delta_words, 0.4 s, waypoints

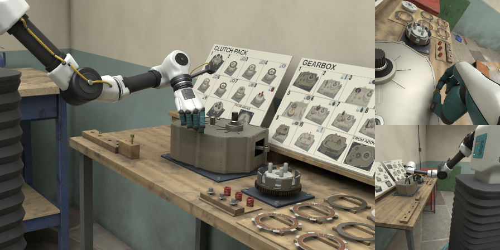R 46 419 1652, 15 99 4, 28 0 -96, 0, tips 17 35 106, 19 56 108, 7 45 63, -10 43 56, -22 42 51. Base. Camera 534, 1 23 97, 100 -3 0

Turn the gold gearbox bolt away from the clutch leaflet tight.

R right 2 near 2 tipnear 3 ccw 43 tipleft 4 open 6t500496500i500503500m500500500r500499500l501499501 B499499500
